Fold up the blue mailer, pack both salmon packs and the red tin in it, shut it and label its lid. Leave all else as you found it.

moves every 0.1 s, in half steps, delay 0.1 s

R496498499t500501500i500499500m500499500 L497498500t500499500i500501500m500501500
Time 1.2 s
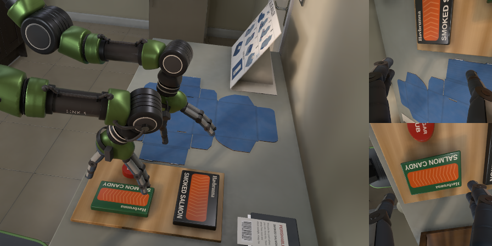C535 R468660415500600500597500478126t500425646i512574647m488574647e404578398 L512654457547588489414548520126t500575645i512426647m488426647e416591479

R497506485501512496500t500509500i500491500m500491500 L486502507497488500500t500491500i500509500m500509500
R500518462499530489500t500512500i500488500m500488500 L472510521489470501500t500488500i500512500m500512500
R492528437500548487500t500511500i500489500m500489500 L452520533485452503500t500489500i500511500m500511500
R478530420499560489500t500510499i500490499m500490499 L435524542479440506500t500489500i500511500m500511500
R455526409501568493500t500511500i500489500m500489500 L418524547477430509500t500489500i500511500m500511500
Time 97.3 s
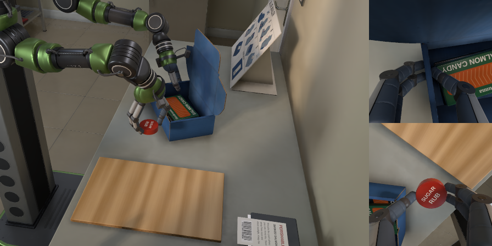C535 R486654472500600499416499446048t500467645i512533646m488533647e386604482 L505670550534594502507500400005t500508645i512483646m488488646e402604591

R563490645 L547498486500546500500i500512496m500504498
R559496636 L542498485500544500500
R556502628 L536498485500540500500
R556508624 L531498486500534500500
R553514620 L523498489500526500500
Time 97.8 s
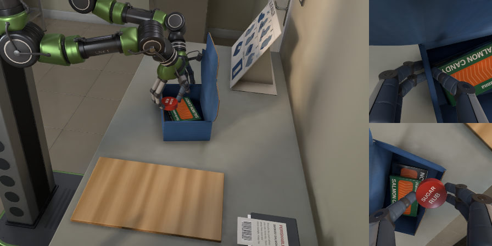C535 R499653501500600499416499446048t500467645i512533646m488533647e397604482 L515670547533594491476500403006t500508645i512482646m488488645e416603587

R553522618
R540520596 L503498496
R524512560 Lm500503500
R507504525
hold
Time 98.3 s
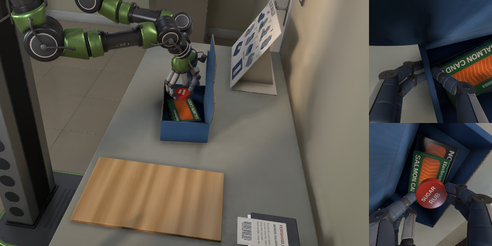C535 R509657521500600499416500446048t500467645i512533646m488533647e410601488 L518670546532594488468499405006t500508645i512482646m488488645e422602587

Li500514495
hold
hold
hold
R513500494
R525506491
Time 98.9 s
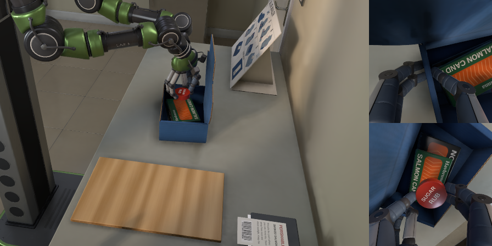C535 R508657521500600500416500446048t500467645i512533646m488533647e410601488 L518670546532594488468499405006t500508645i512482646m488488646e422602586

R525524491
R513544494
R503562496
R498566498
R498554498
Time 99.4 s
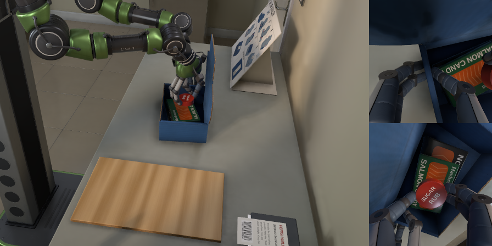C535 R512663520500600500416500446048t500467645i512533646m488533647e414600489 L518670546532594488468499405006t500508645i512482646m488488646e422602586

R498538500
hold
R498508500
hold
hold
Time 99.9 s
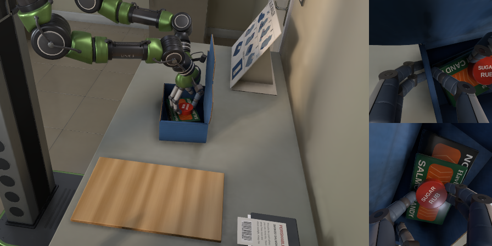C535 R512671520500600500416500446048t500467645i512533646m488533647e415600489 L518670546532594488468499405006t500508645i512482646m488488646e422602586

Rt500509498i500491498m500491498 Lt500492496i500511496m500501499
Rt500503500i500497500m500497500 Lt500497499i500504499m500501500
Rt500499500i500501500m500501500 Lt500501500i500499500m500499500
Rt500498500i500502500m500502500 Lt500502500i500498500m500498500
Rt500497500i500504500m500504500 Lt500503500i500497500m500496500
Rt500496500i500504500m500504500 Lt500504500i500496500m500495500
Rt500496500i500504500m500504500 Lt500518500i500487500m500487501
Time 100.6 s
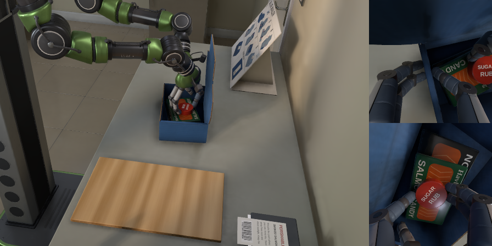C535 R512671520500600500416500446053t500465645i512535646m488535647e415600489 L518670546532594488468499405011t500511645i512480646m488486646e422602586

Lt500524500i500481500m500480501
Lt500525500i500480500m500479501
Li500488500
Li500497500
Li500502500
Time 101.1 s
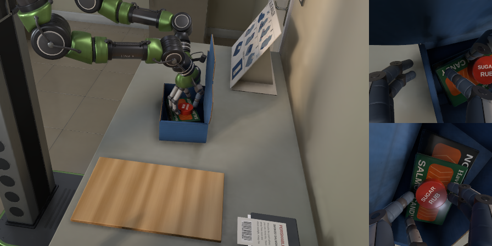C535 R512671520500600500416500446061t500461645i512538646m488539647e415600489 L518670546532594488467499405059t500537646i512459647m488464647e422602586

R498496500 L498496500
R498476500 L498478500
R498452500 L498458500
R498434500 L498444500
R497432492502502502500t500499501 L498440502498498502500
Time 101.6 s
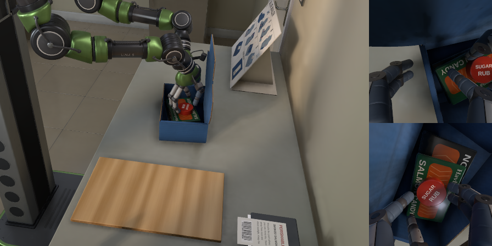C535 R512668520500600500416500446061t500461645i512538646m488539647e414600489 L518667546532594488467499406062t500540646i512461647m488461647e421602587

R496450450511506509500 L501450520485484510500
R496472402524512515500 L503462540472468520500
R493484364536518518500 L503468556457454530500
R491480348546520514500 L502466560448450535500
R489468346553518507500 L497456559440448540500
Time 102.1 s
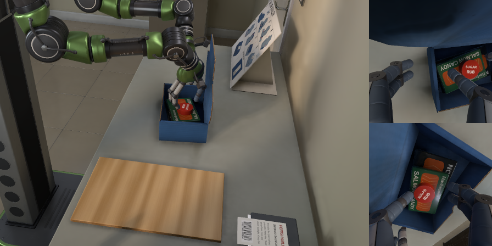C535 R512659507494599511413500451062t500460646i512538646m488539647e413600484 L518657551526595480482485403062t500540646i512461647m488461647e421602589

R486454355558518497500 L493448553437448540500
R488438372561516486500 L489436544433452541500
R491424394562514478500 L484430532431458541500
R499410426563512470500 L480422515429468541500
R507402457562508466500 L476418499428476539500
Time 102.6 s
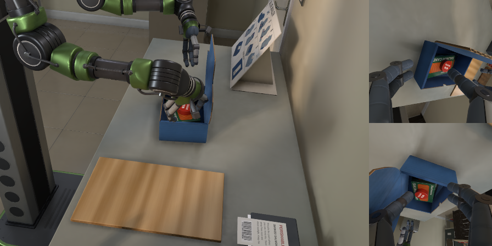C535 R510649480500586551408520466062t500460646i512538646m488539647e412601473 L517646560512583445526444421062t500540646i512461647m488461647e419602594

R515396494562506466500 L478414485430482539500
R521396520563502470500 L485414476432484539500
R528406531563502476500 L505418475434476538500
R534420528564504482500 L526424479437468540500
R540436517561508490500 L542434485439460542500
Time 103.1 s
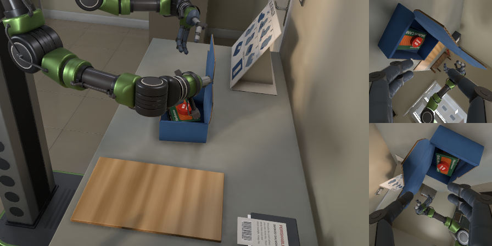C535 R514628478519554582415551486062t500460646i512538646m488539647e411600469 L513628557505549413555426461062t500540646i512461647m488461647e417603595

R546450510558510495500 L553446489441458544500
R547462504552510499500 L553460491447458543500
R545470502545510502500 L547472492455464540500
R530482500531508504500 L530484494469476528500
hold
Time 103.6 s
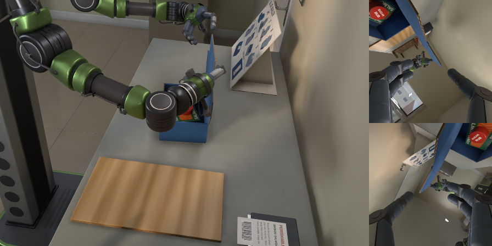C535 R523617480526516595417555513062t500460646i512538646m488539647e418598466 L524616554521515403580441509062t500540646i512461647m488461647e414603593

R502496502
hold
L498498500
L498498500
hold
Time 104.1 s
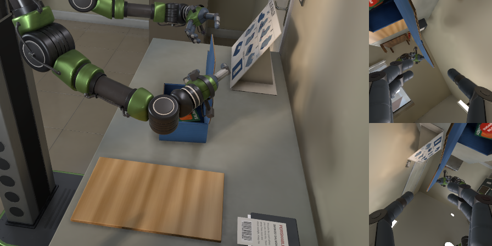C535 R526616481528510596417552519062t500460646i512538646m488539647e419597466 L526615553526509404583447517062t500540646i512461647m488461647e413604593

R499500504t500504500i500496500m500496500 L500498496t500496500i500504500m500504500
R502500520t500505500i500495500m500495500 L503500479t500495500i500505500m500505500
R507502539i500495500m500495500 L509502461t500495500i500505500
R510502549t500505500i500495500m500495500 L512504450t500495500i500505500m500505500
R512504551t500505500i500495500m500495500 L512504450t500495500i500505500m500505500
R512504545t500506500i500495500m500495500 L511502456t500495500i500505500m500506500
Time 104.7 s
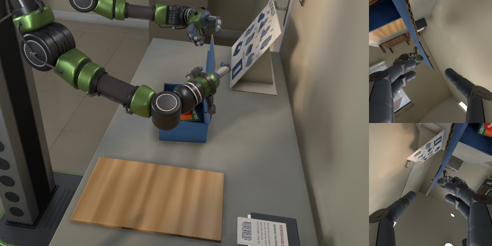C535 R527616486528510596417553518051t500466646i512533647m488533647e419597468 L528616547526509404583447517051t500534646i512467647m488466647e414603592

R509504539t500506500i500495500m500495500 L509502463t500495500i500505500m500506500
R506502532t500506500i500495500m500495500 L506502469t500495500i500505500m500506500
R503500526t500506500i500495500m500495500 L505500475t500495500i500505500m500506500
R500500518500502496500t500506500i500495500m500495500 L500500484500500498500t500495500i500505500m500506500
R497498508t500506500i500495500m500495500 L497500492501500496500t500495500i500505500m500506500
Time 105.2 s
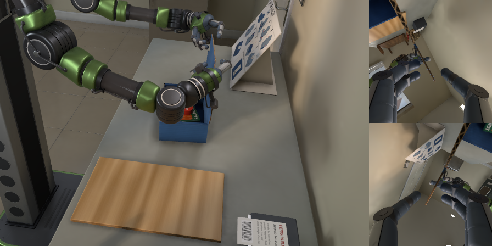C535 R529617494528510596417553519035t500474646i512526647m488526647e420598470 L530617540526509404583447517036t500527646i512474647m488475647e416603591

R493498505497500494500t500506500i500495500m500495500 L494500499501502494500t500495500i500505500m500506500
R492498501497498494500t500506500i500495500m500495500 L492498499501502494500t500495500i500505500m500506500
R492498501497498492500t500506500i500495500m500495500 L492498501501502494500t500495500i500505500m500506500
R492498499499500492500t500506500i500495500m500495500 L492498501503500494500t500495500i500505500m500506500
R492498501499500492500t500506500i500495500m500495500 L492500501503500494500t500495500i500505500m500506500
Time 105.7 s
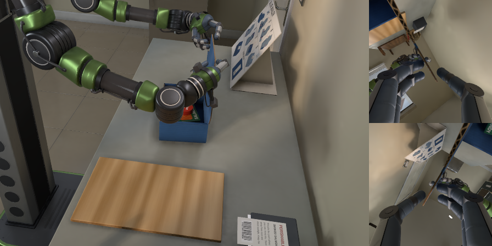C535 R528617494528510595419556518019t500483646i512519647m488519647e419598471 L529617539525509404581444516021t500520646i512481647m488483647e416603591

R492500501497500494500t500506500i500495500m500495500 L492500501503500494500t500495500i500505500m500506500
R492498501497498492500t500501499i500495500m500495500 L490498501501500494500t500495500i500501500m500506500
R492498501i500500499m500495500 L492498501501500492500t500495500m500506500
R492498501497500492500m500495500 L492498501501502492500t500495500m500506500
R492500501497500490500i500501500m500495500 L492500501503502490500t500495498i500507498m500505498
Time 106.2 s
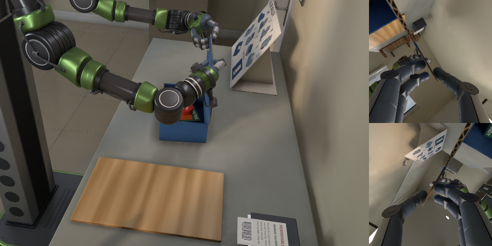C535 R527617494528510595422560516011t500486646i512516647m488512647e419598471 L528617539526510404578440515009t500513646i512483647m488492647e415603591

R484502500491502475500m500495500 L484502500509504475500t500485492i500516494m500512494
R474506501482502456500m500495500 L476506499515504458500t500476485i500525489m500518489
R466510500475502443500i500499500m500499500 L466512500521506443500t500474484i500526488m500517489
R460516501472502437500t500510496i500492497m500493497 L462516503524508436500i500526488m500516491
R460520501472500437500t500515494i500488496m500490495 L462524503524508434500
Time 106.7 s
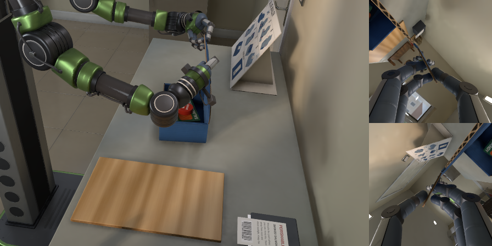C535 R523618494532513594440580509008t500486645i512517647m488507647e417599471 L524618539525512404562421506000t500510644i512485647m488499644e415603591

R464526503472498437500i500489496 L466530504524508434500m500515492
R470530502470496439500t500515493i500489496m500493496 L474534503524510433500i500523489
R474534501468496439500t500516491i500489495m500491495 L480534502526510432500
R480536502468494441500t500519490i500488495m500488494 L486536502526512434500i500519490m500516491
R484536502468494441500t500521488i500488494m500485492 L490536501526512434500
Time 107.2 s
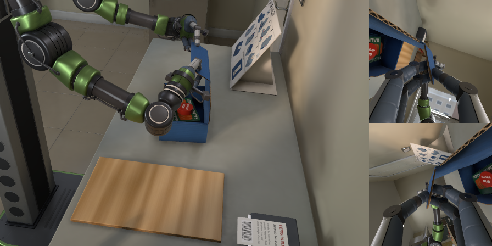C535 R517624494538517591481598490000t500491643i512509645m488503644e417599470 L517624539525517405519403488000t500509643i512491646m488498644e418603592

R492536501466494442500t500523486i500487493m500483490 L494536501526514432500i500517491m500519490
R500536500464492442500t500524486i500486493m500481489 L502536502526514432500
R512534500465494446500i500487494 L514534500527516438500
R526532501468496456500t500522487m500480488 L530530500526514448500t500477488i500516492m500521488
R548530500472500471500m500479487 L552526499524510465500
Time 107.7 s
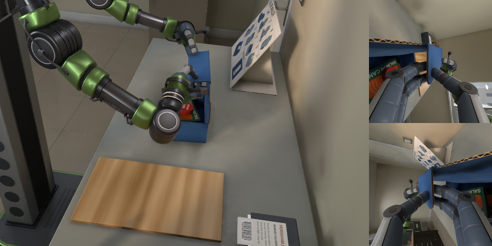C535 R517631495543521588522592467000t500492643i512508644m488504645e425595467 L518631539525522406471409471000t500508643i512492645m488496645e429600593

R564526500478502487500 L566522500520506479500t500478488i500514492m500523486
R552520499 L557516501
R530514500i500490495m500476486 L532508500508502497500i500513493m500525484
hold
Rt500521488m500475484 L500500502
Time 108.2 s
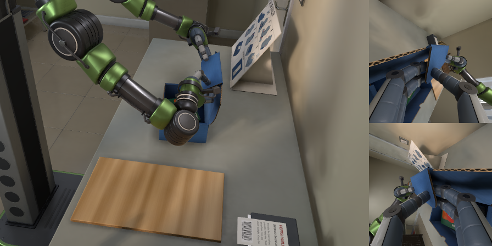C535 R527635494546526585531585457000t500492642i512507644m488506646e439586463 L528635539525528407459416464000t500508643i512494644m488494646e445593593

L496500502502500502500
Li500512494m500526483
hold
hold
R486496488t500511495i500495498m500486493 L490490517t500489495i500506498m500514493
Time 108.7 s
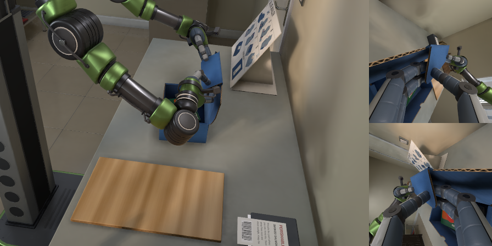C535 R527635494546526585531585457000t500492642i512507644m488506646e439586463 L528635539525529407458417463000t500508643i512494644m488494646e445593593

R473486475t500501500i500499500m500499500 L482480533t500499500i500501500m500501500
R465474464t500499500i500502500m500502500 L477468545t500501500i500499500m500498500
R468464456494502501500t500499499i500503500m500504500 L478460551504496500500t500502499i500498499m500497500
R476454453480508499500t500498499i500503499m500505500 L482454549520490496500t500503499i500497499m500496500
R484450454461514497500t500492500i500508500m500513500 L486450546537480491500t500508500i500492500m500488500
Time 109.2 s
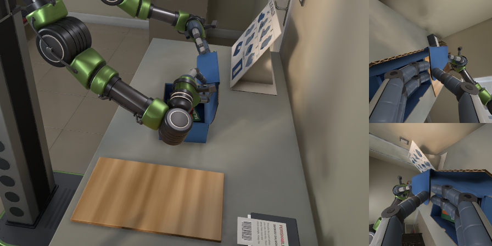C535 R523631489546528584530584455003t500488643i512509644m488508646e431591464 L525630546525530408459417461002t500511643i512491645m488492646e439596595

R489446457443522493500t500479502i500518502m500520501 L489446542555468485500t500518502i500482501m500480500
R491444461430526491500t500470501i500526502m500526500 L491444537566460482500t500525502i500475502m500475500
R494450468426528489500t500470502i500530502m500529501 L494450529568458479500t500529502i500471501m500471500
R499458476428528491500t500478501i500526501m500525500 L497458523566460480500t500525501i500474501m500474500
R506466485432526490500 L502468516562462480500t500516500i500483500
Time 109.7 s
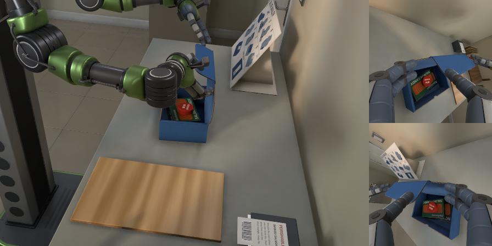C535 R521621480559557557524555420064t500457645i512538647m488538647e414599469 L524621554549560436465446423059t500539646i512463647m488463647e419603593

R511474491436524490500t500495500 L507474511560464480500
R515480494436524490500 L513480504560464480500
R514488498440522491500 L514488496556466483500
R508506515469512496500 L504506481529480488500
R498526531502500498500 L496526468498496496500
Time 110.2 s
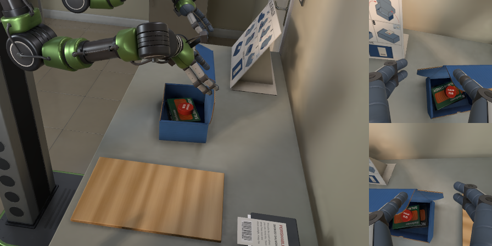C535 R524618477570570516510512401084t500449646i512550647m488550647e407602475 L527618556568570480484487402083t500551645i512451647m488450647e409604591

R492542533514494498500 L492542467486506498500
R491546527507488493500 L493546475493510493500
R496540515490480481500 L494540485509522479500
R499532508480468468500 L497532492518534467500
R506526503487456463500 L506524497509546463500
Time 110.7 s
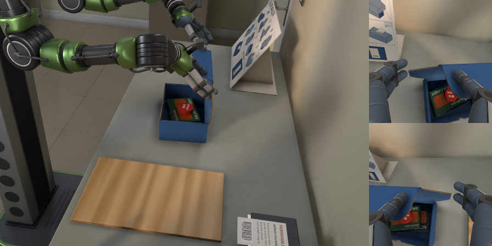C535 R524625483573565521518511402084t500449646i512550647m488550647e404603477 L526625550572565475476488404083t500551645i512451647m488450647e405604591

R516520502504448465500 L516518498494552467500
R523520503526448479500 L522518497471550481500
R523520503539456493500 L524518497459542495500
R516514502532472502500 L516512498466528502500
R506506501518486502500
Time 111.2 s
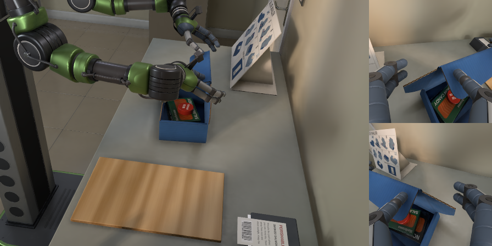C535 R527629484571548552551516415084t500449646i512550647m488550647e414600471 L529630549568548444445484418084t500551645i512451647m488450647e413603591

hold
hold
R494498501500500500500
hold
hold
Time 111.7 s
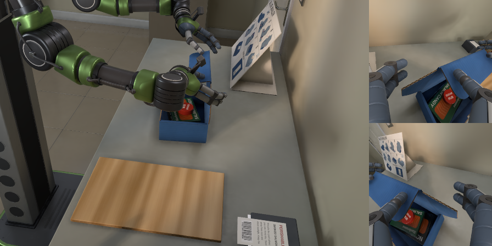C535 R527630484569545557554520418084t500449646i512550647m488550647e418598469 L529629549565545439442479422084t500551645i512451647m488450647e417603592

hold
Rt500501500
L500500502
hold
hold
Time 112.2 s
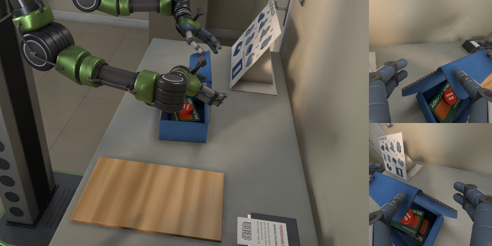C535 R528630484569545557554521418084t500449645i512550647m488550647e418598469 L530630549565545439442479422084t500551645i512451647m488450647e417603592

Rt500501500
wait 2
R486504504507524523500t500509500i500492500m500492500 L488504500493476523500t500491500i500508500m500508500
R474508505515548542500t500512500i500489500m500488500 L476508501485454544500t500488500i500512500m500512500
R467508506520558550500t500512500i500489500m500488500 L468508498482444551500t500488500i500512500m500512500
R468502506518554544500t500512500i500488500m500502500 L469504498483448544500t500488500i500512500m500499500
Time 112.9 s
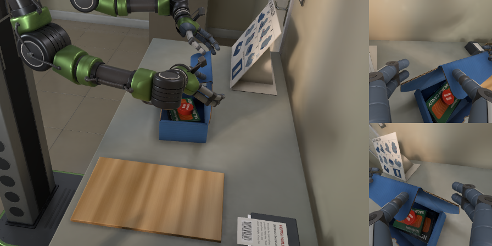C535 R527631484570550551542528414075t500453645i512544647m488544647e414600471 L529631549566551445453471417074t500547645i512456647m488455647e413603592

R477500509512544535500t500512500i500489500 L477500495488458534500t500488500i500506500
R485500510509536527500t500511500i500495500 L485500492491466527500t500489500i500505500
R491500509507530521500t500505500i500495500 L489500491495470523500t500495500i500505500
R491500509508526519500t500505500 L491500491495474521500t500495500i500504500
R489500511511522523500t500505500 L489500489491478525500t500494499i500504499m500505500
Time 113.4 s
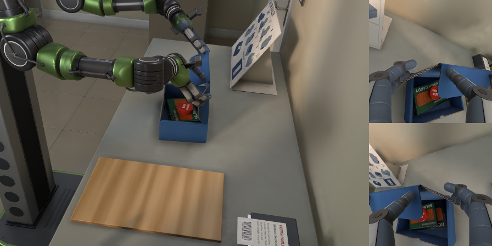C535 R522631485569564535506543410058t500464646i512532647m488546647e403603476 L524631548566563460488456411057t500536646i512467647m488455647e403604591

R489500511518518528500t500511498i500492498m500491500 L489500489486482530500t500483496i500512497m500515499
R489500511524514533500t500522493i500483495m500481498 L489502489478486533500t500473491i500520494m500524497
R491502511533512534500t500529489i500477492m500473496 L489502489472490534500t500472490i500520494m500526496
R491504511540508531500t500523491i500484494m500477496 L491506491464494531500t500478492i500517495m500523495
R491504511547506522500t500514496i500488497m500482496 L493508489457496526500t500490498i500508499m500514497
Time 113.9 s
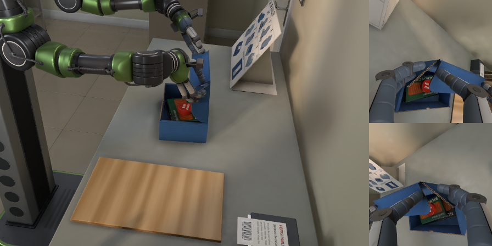C535 R520631487560572536486554417026t500482641i512516643m488535646e402603477 L522631546557571460509446417019t500514640i512486642m488469646e403604591

R492508513558502513500t500502503i500496502m500491499 L493510489443498515500t500501504i500501502m500506499
R491510511563500504500t500495506i500501504m500497500 L491508489436500508500t500528509i500477506m500492503
R495508509550500500500t500489507i500506504m500503501 L491510491450500504500t500536510m500491503
Rt500489505i500507503m500506501 Lt500533507m500490503
Rt500488504i500512503m500504502 L499504494488500500500t500510502
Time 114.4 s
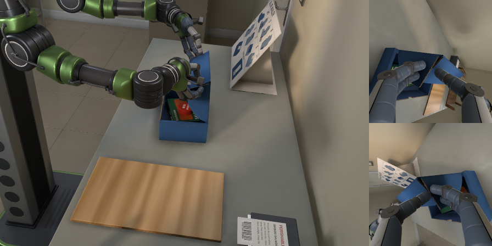C535 R518632490554559561479579442010t500490641i512509643m488525644e404602475 L520632544549559436518421442032t500523644i512478645m488470646e404604591

Rt500483503i500518503m500501503 Lt500498500
Ri500516502m500500503 Lm500503500
Lm500505500
Rt500496500i500505500m500498501 Lm500506500
R498498500500500500500m500497500 L498498500500500500500m500508500
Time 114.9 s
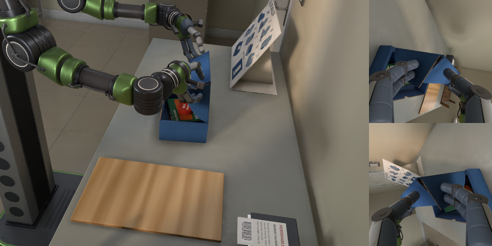C535 R519633490554556563479582446042t500471646i512528647m488532647e405602475 L521633544549556433518418445048t500532646i512470646m488463647e404604591

Lm500509499
Lm500510499
Rm500497499 Lm500510499
Lm500511498
Rm500497499 Lm500511498
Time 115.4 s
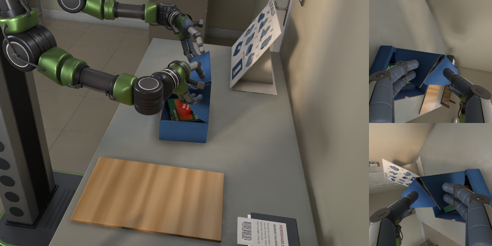C535 R519633490554556563478581446044t500469646i512530647m488531647e405602475 L521633544549556433518419445047t500532646i512470646m488466648e404604591

R497500504 L496498497m500512498
R497500506504500498500 L493498495498500498500m500512498
Rm500496499 L493498493
L495498493m500512497
R499500506502500500500 Lm500513497
Rm500494500
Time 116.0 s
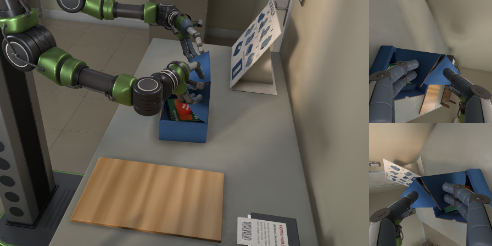C535 R519633490554555564479582447045t500469646i512530647m488532646e405602475 L520633544550556433518418445046t500532646i512470646m488467647e404604591

R499500506 Lm500514497
Lm500515497
R496496499t500492500i500508500m500502501 L494492501t500508499i500491500m500506498
R490486483t500484500i500516500m500513501 L490484517t500516499i500483500m500496499
R486476469t500481500i500519500m500520500 L488474532498500498500t500523500i500476500m500484500
R487470461498500498500m500521499 L493470539502500498500t500526500i500473500m500471501
R490468465492498497500m500516498 L497468539507502495500t500522500i500478500m500465499
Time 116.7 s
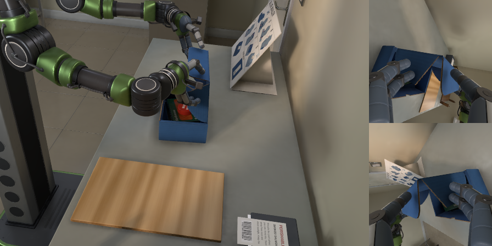C535 R517630487554555564479582447075t500453646i512545647m488545647e404602474 L519630547550555433518418446077t500549646i512452647m488459647e403604591

R496468468483498494500 L502468534517502492500m500470497
R500468472472496489500m500501500 L508468531527504489500m500487498
R507468473460494485500m500495501 L509470527538506483500m500499500
R509468475447492480500m500494501 L511470525550508480500m500505501
R513468478437492478500 L513470521561508474500m500505501
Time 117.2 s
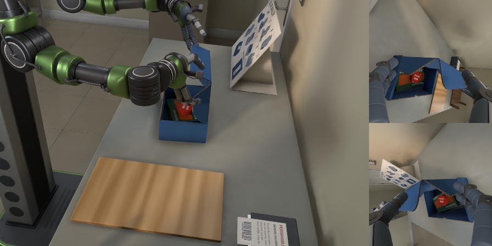C535 R518624480556562555486573433085t500449646i512549647m488554646e405602473 L521624554552562442510427432118t500567645i512435647m488430646e403604591

R516470484426490475500 L514470514573510469500
R521470487418488472500 L517470508580512466500
R519474492426488475500m500499500 L496480517582516460500
R514482496451492482500 L448498539579520454500
L404518554574526448500
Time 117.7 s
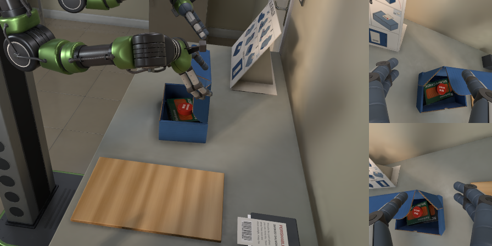C535 R522619476565572524502530405084t500449646i512549647m488551647e406602474 L523619558565571473490473404116t500567645i512435647m488434646e405604591

R498496500492500497500 L386526555570532447500
L392526540570538447500
L412526521572542447500
L430524503576548446500
L442524487580554444500
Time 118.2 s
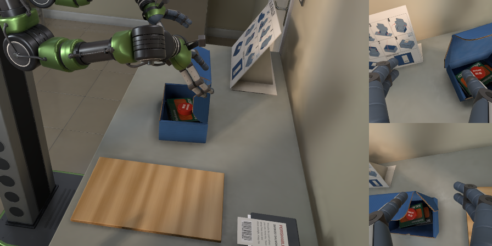C535 R522618476567572520503524403084t500449646i512549647m488550647e406602475 L503624567585551486467531411116t500567645i512435647m488434646e378602591

L449522476580558444500
L452522472578562446500
L458522469576564450500
L464522466575566454500
L469524462575568458500
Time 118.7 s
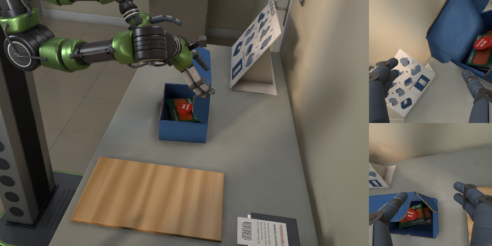C535 R522619476567572520503524403084t500449646i512549647m488550647e406602475 L494628561591527470462584462116t500567645i512435647m488434646e364597595

L472528457578570460500
L476528455580570460500
L478528452580570462500
L482528450576570462500
L484528450572570465500
